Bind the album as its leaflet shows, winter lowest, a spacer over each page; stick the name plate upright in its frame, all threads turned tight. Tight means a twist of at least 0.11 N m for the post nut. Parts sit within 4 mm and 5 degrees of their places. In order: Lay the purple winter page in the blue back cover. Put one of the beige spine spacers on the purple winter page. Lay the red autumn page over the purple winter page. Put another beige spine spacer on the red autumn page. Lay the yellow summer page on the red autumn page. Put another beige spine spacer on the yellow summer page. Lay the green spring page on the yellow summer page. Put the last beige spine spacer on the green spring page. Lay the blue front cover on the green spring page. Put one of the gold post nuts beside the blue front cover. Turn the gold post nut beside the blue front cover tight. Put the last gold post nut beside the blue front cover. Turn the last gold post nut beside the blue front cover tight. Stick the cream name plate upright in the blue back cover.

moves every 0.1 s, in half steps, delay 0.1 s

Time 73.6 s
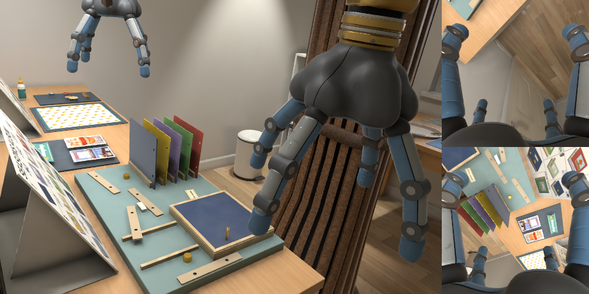C523 R438540465499600498418501557195t500390679i609500679m500609679r391500679e435454570 L537551343496600500576503565195t500610679i610500679m500390679r390500679e640456364

hold
hold
R506508521494496498500t500501500i499500500m500499500r501500500 L496502524497506501500
R513520538489492496500t500507500i494500500m500494500r506500500 L490512543493514502500
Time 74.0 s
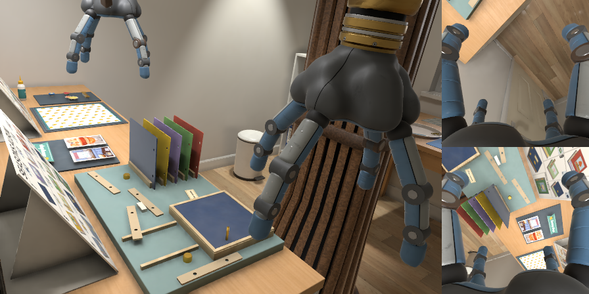C523 R438540464499600498418501557195t500390679i609500679m500609679r391500679e435454570 L537552342496600501576503565195t500610679i610500679m500390679r390500679e640456364

R520532557483486495500t500512500i488500500m500488500r512500500 L485522567489524501500
R525540573477482493500t500511500i489500500m500489500r511500500e525544611 L482526582489530503500e485512500
R528546583473480491500t500508500i489500500m500489500r511500500e537550627 L480532594486534504500e483514501
R530548583471480491500t500505500i489500500m500489500r511500500e551554630 L480534596486536504500e477518499
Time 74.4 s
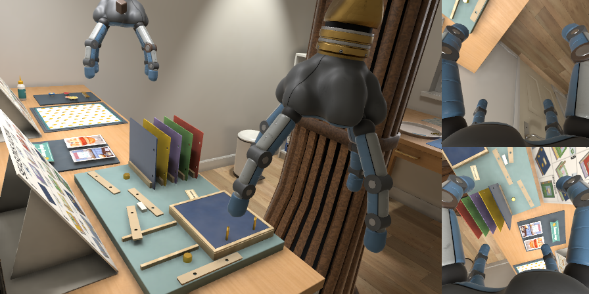C523 R442547475504599486413510547177t500402679i598500679m500598679r402500679e438461589 L534557355494600495586508551195t500610679i610500679m500390679r390500679e640458365

R530548583471480491500t500505500i489500500m500489500r511500500e561554625 L477534598486536504500e470522501
R530548583473480491500t500506500i489500500m500489500r511500500e571550619 L478534594486534504500e465524499
R530550583474478490500t500507500i489500500m500489500r511500500e577546609 L480536596486534504500e460526502
R529552581474478490500t500508500i489500500m500489500r511500500e580542597 L480536596486536504500
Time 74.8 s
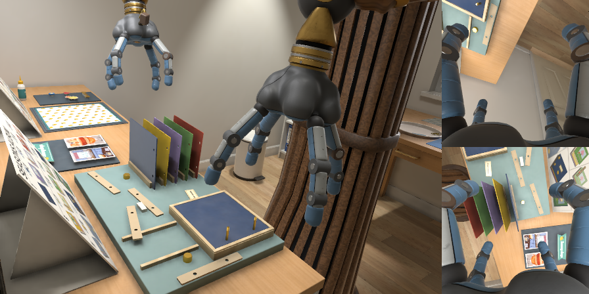C523 R449557492513593467407524529157t500409679i586500679m500586679r414500679e452472618 L529564376488598486596515524195t500610679i610500679m500390679r390500679e635462365

R527550578476480490500t500508500i489500500m500489500r511500500e578538584 L480534596486536504500
R527548572478482491500t500509500i489500500m500489500r511500500e572536565 L480536594486536504500
R520544550483488495500t500509500i489500500m500489500r511500500e552530540 L480536594486536504500
R512542529490492497500t500509500i488500500m500488500r512500500 L480536594487536502500
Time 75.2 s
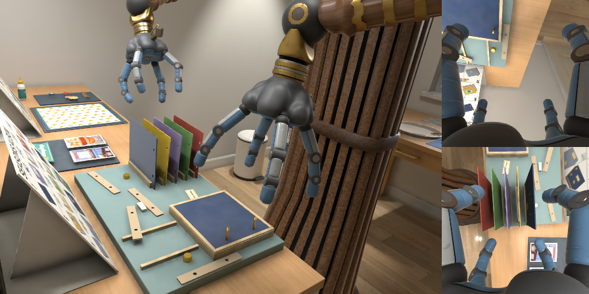C523 R455568508526584453406534509134t500419679i573500679m500573679r427500679e470481637 L524573396481596480598519495195t500610679i610500679m500390679r390500679e625469366

R506540513497496497500t500509500i488500500m500488500r512500500 L480536594487534502500
R503534503t500510500i488500500m500488500r512500500 L480536590486534504500
R504520501t500511500i487500500m500487500r513500500 L483534587488534505500
Rt500512500i487500500m500487500r513500500 L484528581490530505500e436530522
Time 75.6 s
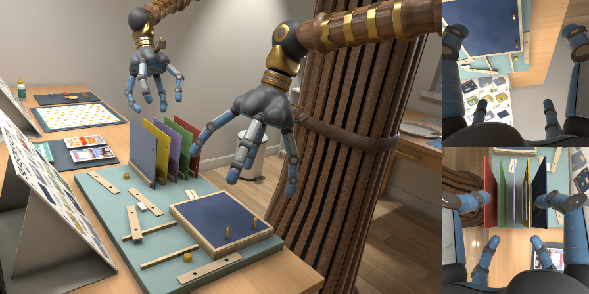C523 R456577512529581449407536504109t500430679i559500679m500559679r441500679e475486639 L519581417473593476593519467195t500610679i610500679m500390679r390500679e610478369

Rt500512500i487500500m500487500r513500500 L491520562492522504500
Rt500513500i487500500m500487500r513500500 L495514541496516501500
Rt500513499i487500499m500487499r513500499 L498508518497508501500
Rt500513499i487500499m500487499r513500499
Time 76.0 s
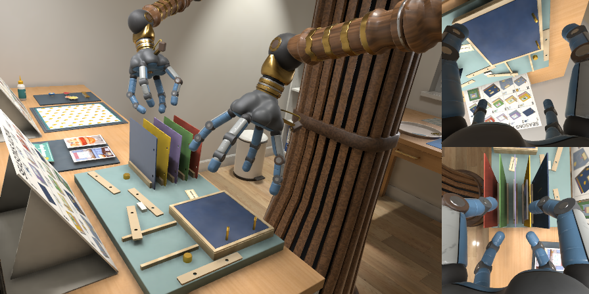C523 R457578513529581450407536504082t500444679i546500679m500546679r454500679e475486639 L516585430466591475585518451195t500610679i610500679m500390679r390500679e600483373

Rt500513500i487500500m500487500r513500500 L504500499500500500500
Rt500512500i488500500m500488500r512500500
Rt500511500i493500500m500493500r507500500
R502498501t500512500i494500500m500494500r506500500
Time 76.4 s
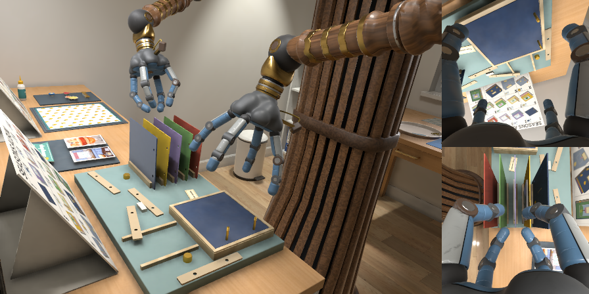C523 R457578512529582450407536504047t500462679i529500679m500529679r471500679e475486639 L515586431466591475584518449195t500610679i610500679m500390679r390500679e599483373

Rt500512500i496500500m500496500r504500500
R504496499t500502499i494500498m500494498r506500498 L504498499
R504496499t500508495i484500492m500484492r516500492
Rt500501500i499500500m500499500r501500500 L504498499
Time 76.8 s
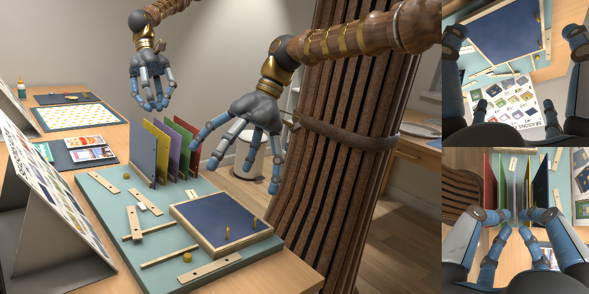C523 R457578512529582450407536504028t500475679i523500679m500522679r477500679e475486639 L515586431466591475584518449195t500610679i610500679m500390679r390500679e599483373

Rt500508498i493500497m500493497r507500497
Rt500511496i488500493m500488493r512500493
Rt500498501i506500502m500506502r494500502
Rt500496503
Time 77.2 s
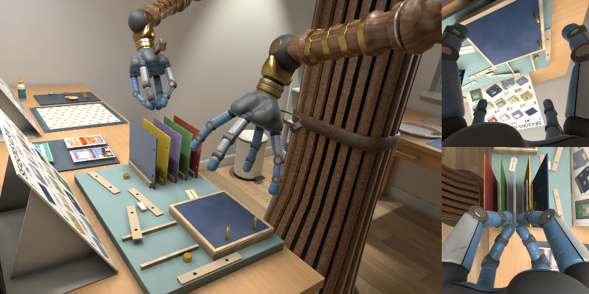C523 R457577512529582450407536504011t500482676i513500674m500513674r487500674e475486639 L516586431466591475584518449195t500610679i610500679m500390679r390500679e600483373

hold
hold
R503506497
R504522493
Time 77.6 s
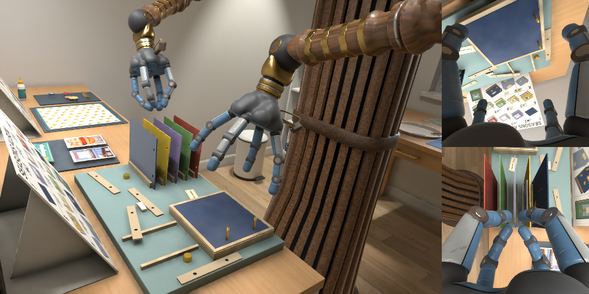C523 R457577512529582450407536504024t500478678i522500678m500522678r478500678e475486639 L516586431466591475584518449195t500610679i610500679m500390679r390500679e599483373

R505534491499500502500
R504534493
R503530497
R503528499
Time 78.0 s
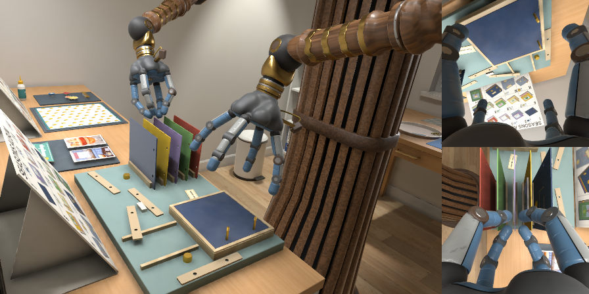C523 R457584511529582450407535504025t500478679i522500678m500522678r478500678e476490636 L516586431466591475584518449195t500610679i610500679m500390679r390500679e599483373

R500526500
R501524498
R503516499
hold
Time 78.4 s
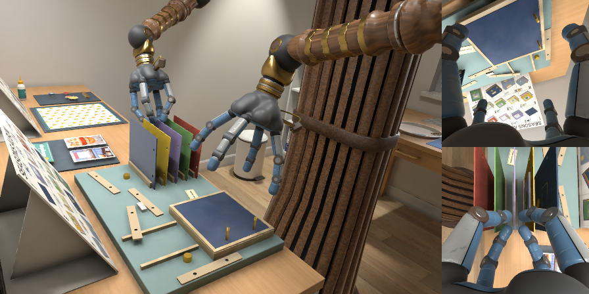C523 R457589511529581450407535504025t500478679i522500678m500522678r478500678e477493634 L516586431466591475584518449195t500610679i610500679m500390679r390500679e600483373

R502500501
R502498501e491496495
Rt500505500i496500500m500496500r504500500
hold
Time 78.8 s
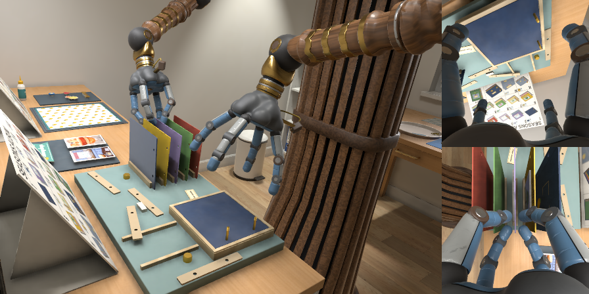C523 R457591510528582450407535504025t500478679i522500678m500522678r478500678e476493634 L516586431466591475584518449195t500610679i610500679m500390679r390500679e599483373

Ri496500500m500496500r504500500
Rt500505500i496500500m500496500r504500500
Ri496500500m500496500r504500500
Rt500505500i496500500m500495500r504500500
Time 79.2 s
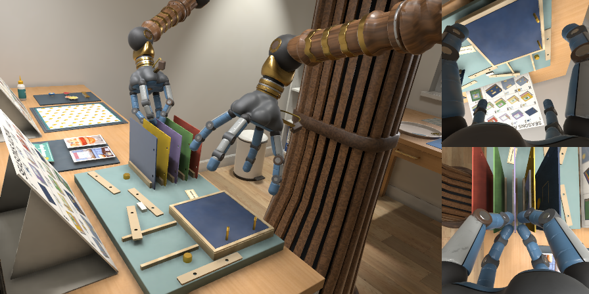C523 R457591511528582450407535504015t500483679i518500679m500518679r482500679e476493634 L516586431466591475584518449195t500610679i610500679m500390679r390500679e599483373

Rt500505500i495500500m500495500r505500500
Rt500505500i495500500m500495500r505500500
Rt500499500i499500500m500500499r505500500
Ri500500499m500500499r506500499
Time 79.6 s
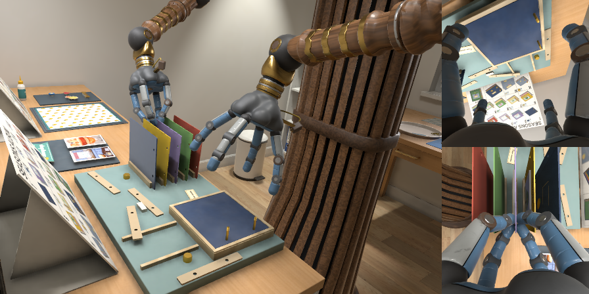C523 R457591510528582450407535504007t500488680i514500680m500514680r486500679e476493634 L516586431466591475584518449195t500610679i610500679m500390679r390500679e599483373

Rt500507497i492500496m500492496r507500496
Rt500517491i478500487m499478488r520500487
Rt500524485i468500478m499468478r530500477
Rt500525483i466499475m499466475r533500474
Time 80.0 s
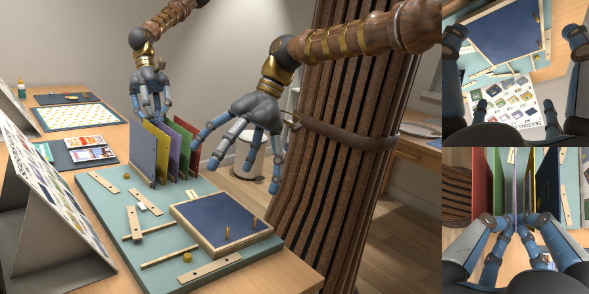C523 R457591510528582450407535504004t500489679i513501679m501512679r489500679e476493634 L516586431466591475584518449195t500610679i610500679m500390679r390500679e599483373

Ri467499476
Rr532499475
Rr531499476
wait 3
R504482501
R504464501
R506452502
